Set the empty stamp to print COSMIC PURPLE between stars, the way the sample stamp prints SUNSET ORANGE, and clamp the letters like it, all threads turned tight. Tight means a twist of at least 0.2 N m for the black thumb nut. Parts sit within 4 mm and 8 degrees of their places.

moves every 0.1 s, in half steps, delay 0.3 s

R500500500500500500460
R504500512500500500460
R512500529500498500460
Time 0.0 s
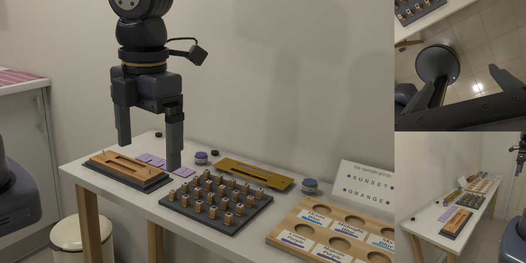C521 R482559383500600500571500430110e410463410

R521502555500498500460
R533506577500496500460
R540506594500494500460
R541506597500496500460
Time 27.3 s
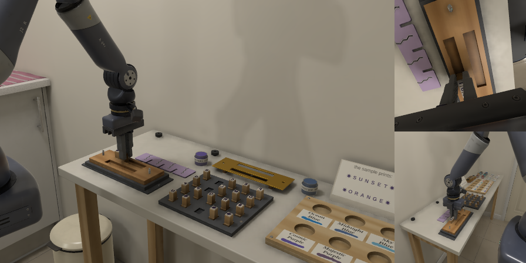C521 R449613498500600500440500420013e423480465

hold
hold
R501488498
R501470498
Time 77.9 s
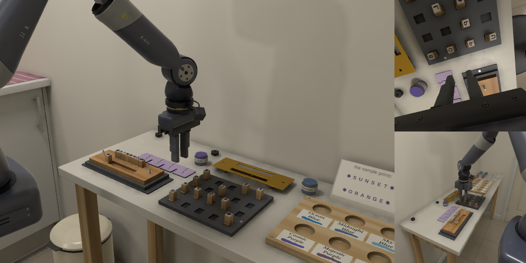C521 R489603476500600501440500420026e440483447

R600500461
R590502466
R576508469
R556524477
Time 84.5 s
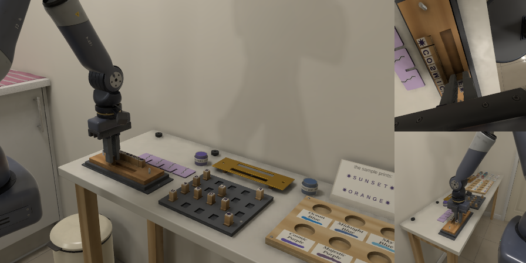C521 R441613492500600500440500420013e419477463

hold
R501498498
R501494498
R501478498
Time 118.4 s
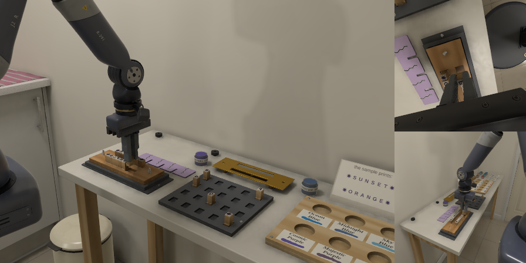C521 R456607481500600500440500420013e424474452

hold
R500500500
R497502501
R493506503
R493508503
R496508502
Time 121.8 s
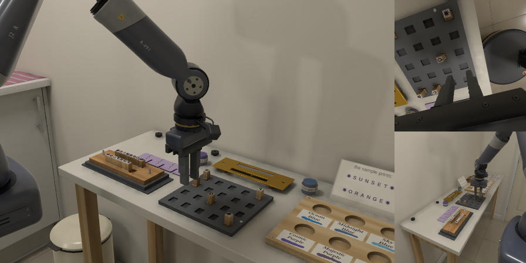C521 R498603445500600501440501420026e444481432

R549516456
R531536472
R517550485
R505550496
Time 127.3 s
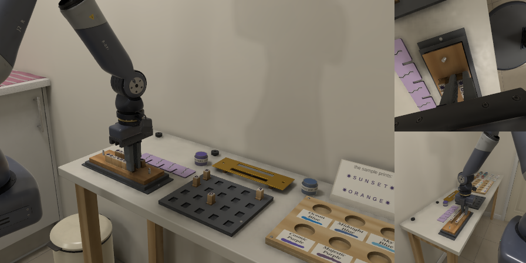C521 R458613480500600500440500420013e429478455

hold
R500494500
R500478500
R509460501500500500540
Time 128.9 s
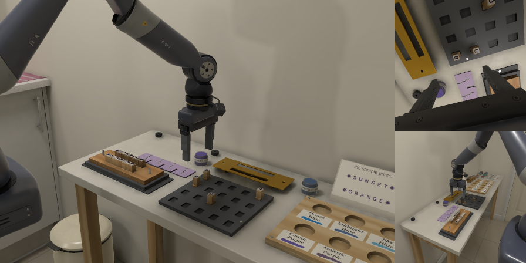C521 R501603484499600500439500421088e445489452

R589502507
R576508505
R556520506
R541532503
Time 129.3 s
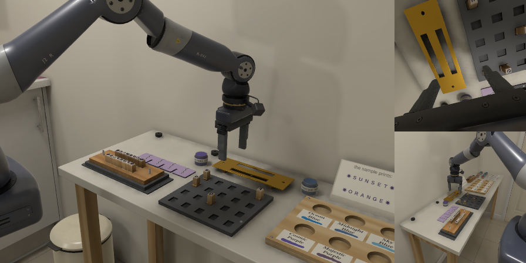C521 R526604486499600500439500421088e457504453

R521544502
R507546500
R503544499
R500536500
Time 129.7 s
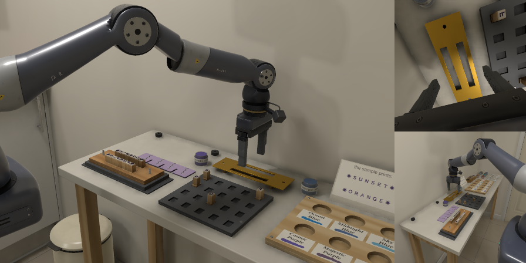C521 R538609487499600500439500421088e465519454

R498520499
hold
hold
hold
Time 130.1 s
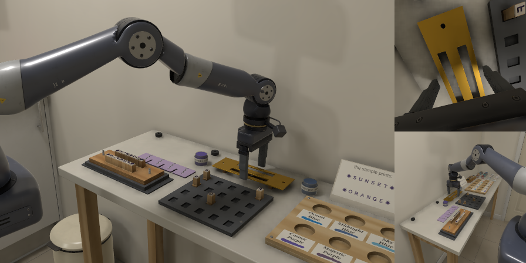C521 R538618487500600500439500421088e467526455

R497498501
R497498501500500500472
hold
hold
R497498498
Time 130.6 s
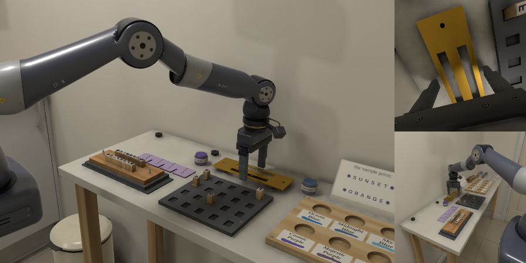C521 R538618487500600501439500421088e467526455

hold
hold
hold
R498496499
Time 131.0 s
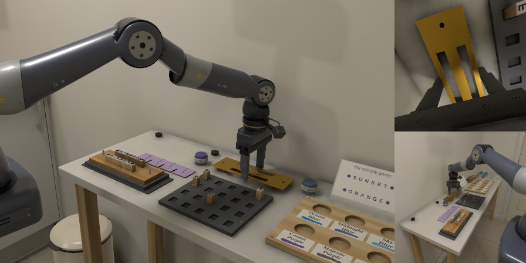C521 R538618487500600500439500421072e467526455

hold
R500492500
R500484500
R498464499
R496442499
R488434499
R476440501
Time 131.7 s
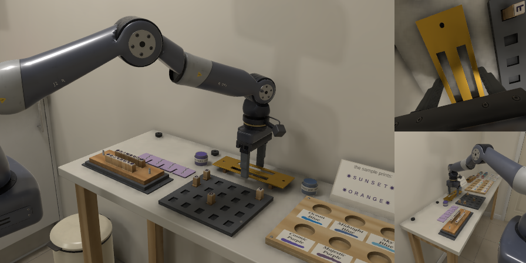C521 R538617487500600500439500421072e467525455

R446462502
R416482504
R396494505
R393496505500498500500
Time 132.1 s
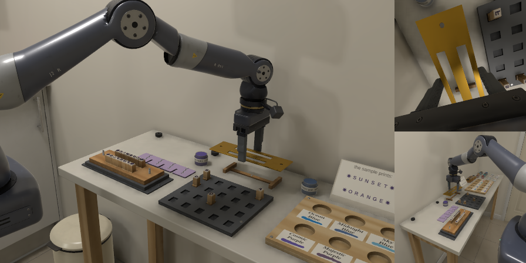C521 R534604487500600501439501421072e463516454

R391498504
R392498503
R392496503
R394496504
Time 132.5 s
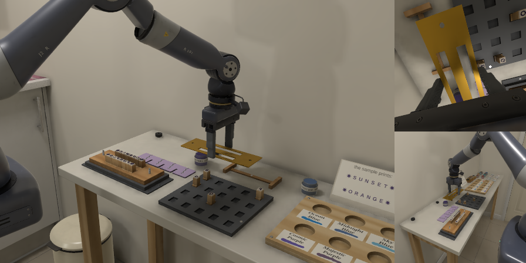C521 R513604488501600501440501420072e452498454

R396496505
R393498505
R394496504
R391496504
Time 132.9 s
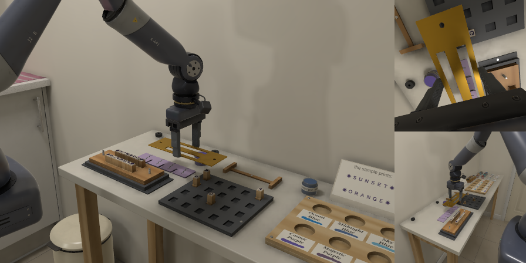C521 R490604489501600500440501420072e441486455

R397496503
R404498503
R420500502
R441504502
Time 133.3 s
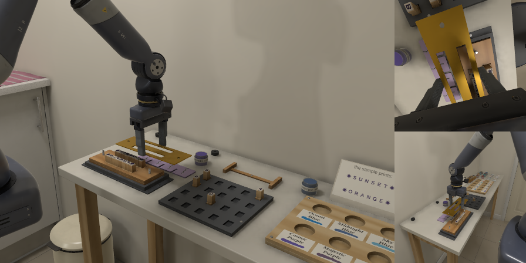C521 R467604491501600500440501420072e429478456

R466514501
R484520499
R496514499
R498504499
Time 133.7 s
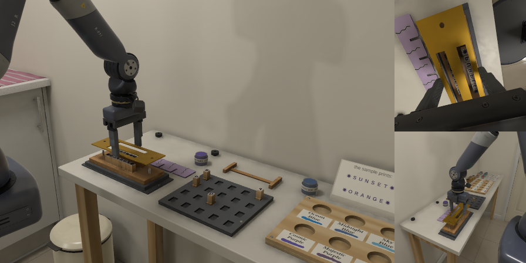C521 R451605491500600500440500420072e420475457

hold
hold
R501498498
R501504498
R501508498
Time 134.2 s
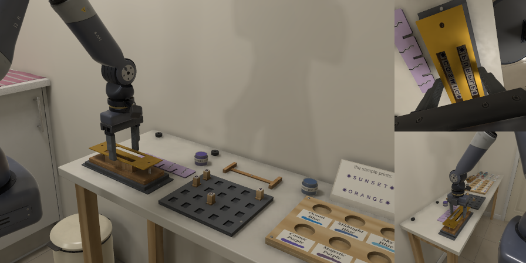C521 R450608491500600500440500420072e421476459

R499508497
R499508497
R498508499
R500508500
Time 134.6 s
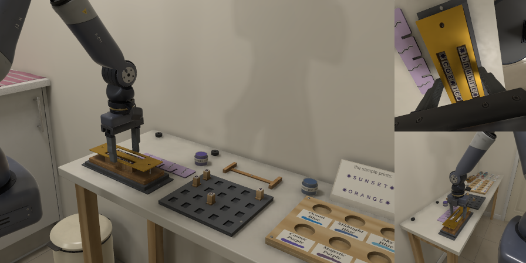C521 R450609491500600500440500420072e422477459

R500506500
R499508497
R499508497
R499508497
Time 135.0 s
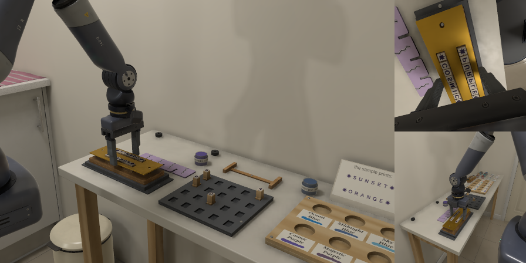C521 R450612491500600500440500420072e423478461

R500506500
R500504500
hold
R499498497
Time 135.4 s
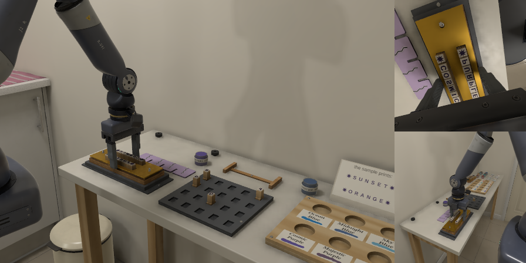C521 R450614491500600500440500420072e424479462

R499498497
hold
hold
hold
R499498497
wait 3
R499500497500500500512
hold
hold
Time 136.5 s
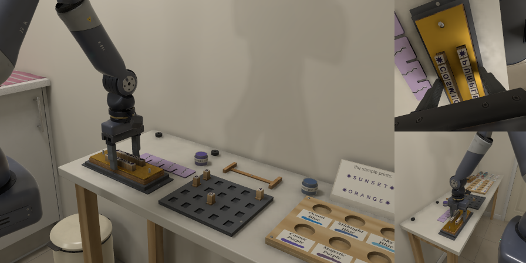C521 R450615491500600500440500420072e425480463

hold
R500488500
R500470500
R509452501501496498460
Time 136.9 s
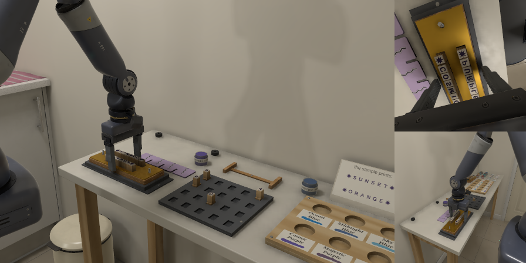C521 R450615491500600500440500420084e425480463

R524442504499488497460
R540452508498468496460
R550476512498446496466
R556494513496432495500
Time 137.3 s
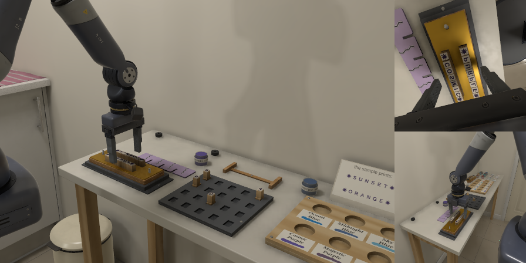C521 R451608492501600500442501419076e422477459

R565500515497426493500
R571500516500428493500
R574500518501426491500
R569498520501428491500
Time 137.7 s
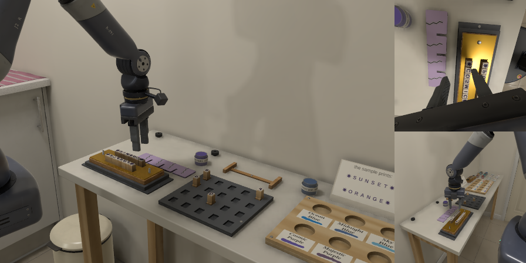C521 R461603494504600499473500404044e423476457

R564498519503428492500
R560498518503426492500
R551498517503426492500
R555498522504436493500
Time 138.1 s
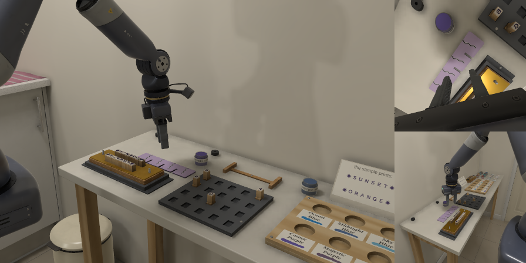C521 R478603499509599504534501406037e430480459

R565498532505454496500
R575500543501476498500
R583500556501490498500
R580504561
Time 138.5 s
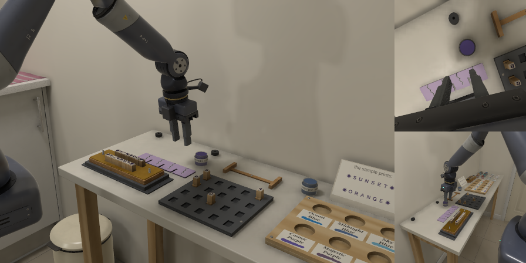C521 R491603504510599512575501434037e436485459

R567514554
R549526542
R527534525
R511528509
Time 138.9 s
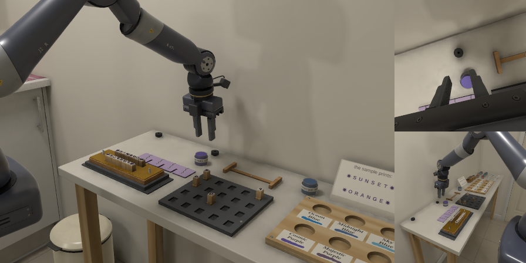C521 R508604516509599513580501440037e445497464

R503512502
R500502500500500500500
hold
hold
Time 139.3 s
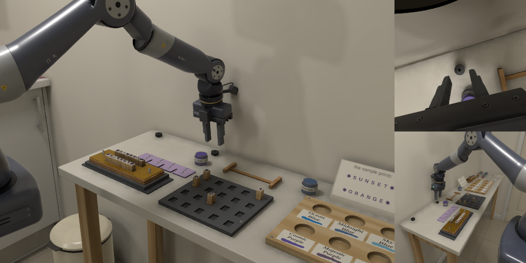C521 R513610521509599513580501439037e450507468

R500512500
R499526502
R498534503
R499532504
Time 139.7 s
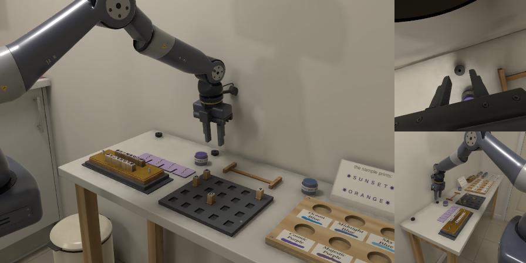C521 R513610521509599513580501439037e450508469

R501528503
R502524501
hold
R498504499
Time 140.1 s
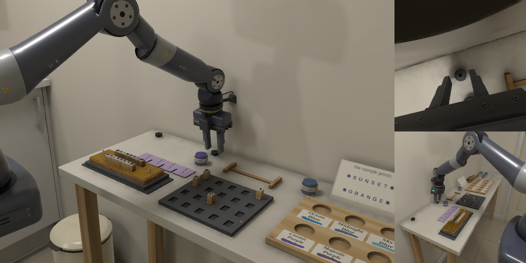C521 R513618522509599513580501439037e452512470

R498498499
hold
hold
hold
hold
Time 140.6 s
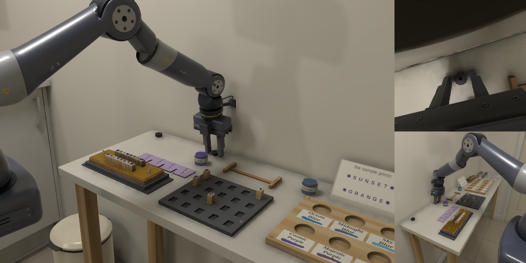C521 R513620522509599513580501439037e453515471

hold
hold
R498496499500500500476
hold
hold
R499500497
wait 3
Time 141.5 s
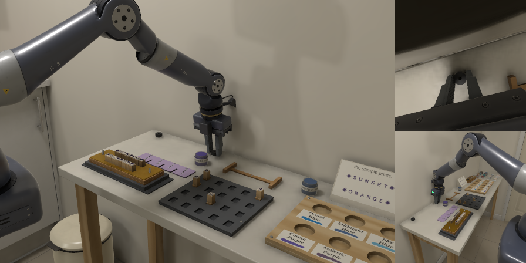C521 R513620522509599513580501439024e453514471

R498498499
R498486496
R496466495
R492442487
R483424479
R466432461
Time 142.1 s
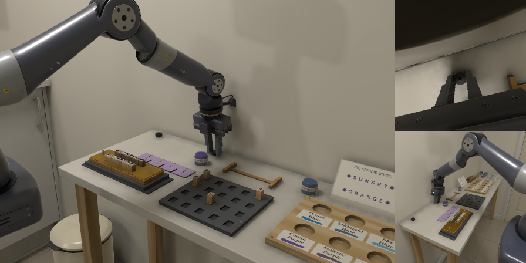C521 R513619522509599513580501439023e452514471

R449462439
R435486428
R429496426
R432498433500484500500
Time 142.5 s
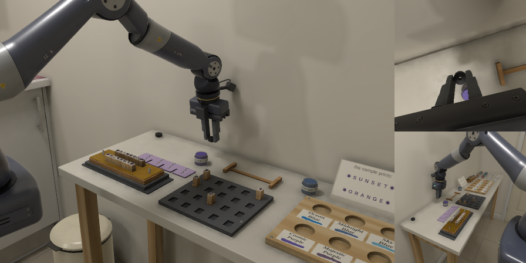C521 R509606517509599513580500439023e447501466

R439498444500458500500
R440498450499440502500
R435500449499434502500
R429500445500432500500
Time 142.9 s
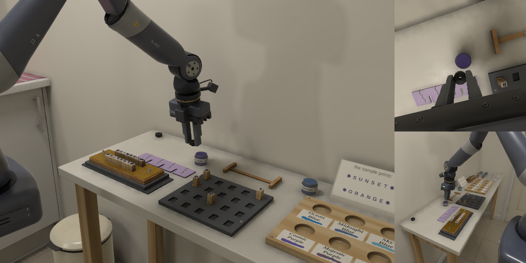C521 R495604502509599514582500443023e440488458

R426498446500432500500
R431498449499436502500
R442500457499442502500
R459506468500456500500
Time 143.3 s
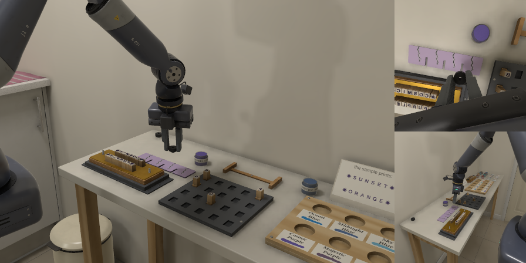C521 R481604491502599517599500487023e435480451

R476516479
R488518489
hold
hold
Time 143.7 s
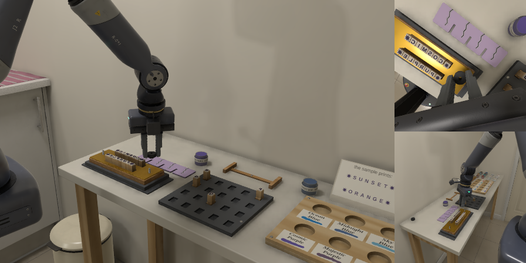C521 R469604482495599516596500529023e431476447

hold
R501500496
R501502491
R502502489
R502502489
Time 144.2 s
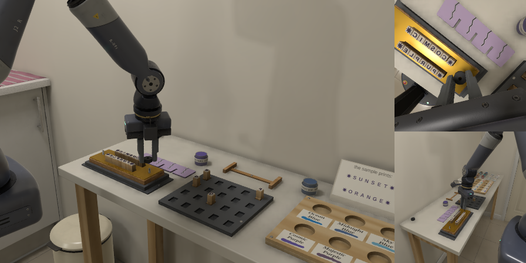C521 R467607481495599516595500530023e432477448

R502504489
R502504489
R504504491
R502506494
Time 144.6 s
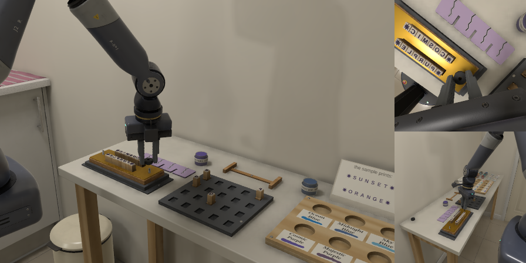C521 R468607479495599516595500530023e433477447

R501510496
R499510497
R498510499
R498510499
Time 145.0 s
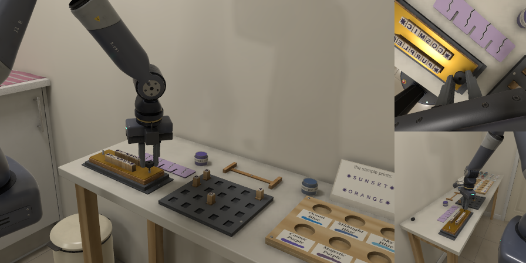C521 R469609477495599516595500530023e434478446

R500508500
hold
hold
R500500500500498500510
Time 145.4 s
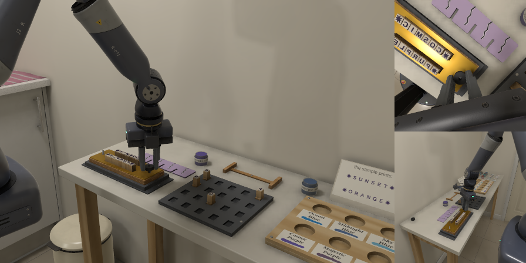C521 R469611477495599516595500530023e436479447

hold
hold
hold
R498498499498496499500
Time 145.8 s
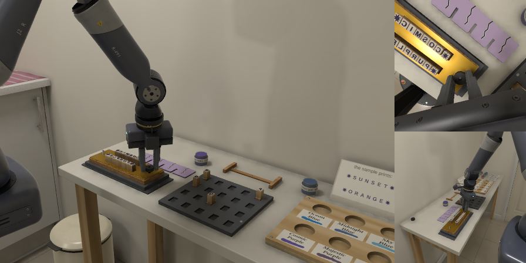C521 R469612477494599516595501531027e436479447

R498500499497466493500
R498500499496436488500
R499500497493422488500
R498498499493416488500
